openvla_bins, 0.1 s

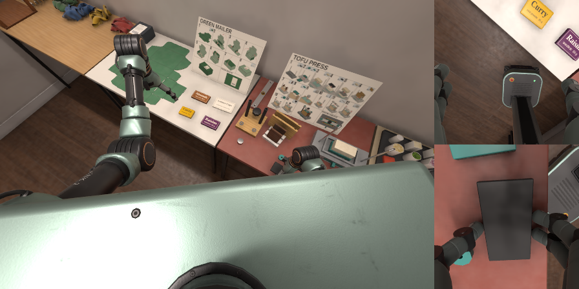R 332 134 831, 0 40 92, -58 74 -32, 56, tips 0 -36 146, 12 37 146, -12 38 146. L -253 -193 699, 0 40 92, 99 -10 4, 126, tips 0 75 145, 12 -74 147, -12 -74 147. Base. Camera 832, 0 -39 -92

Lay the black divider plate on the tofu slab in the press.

128 128 128 128 128 128 75 128 134 126 128 124 127 128 124 127 128 128 128 128 128 128 255 128 128 128 128 128 128 128 128 128 128 128 128
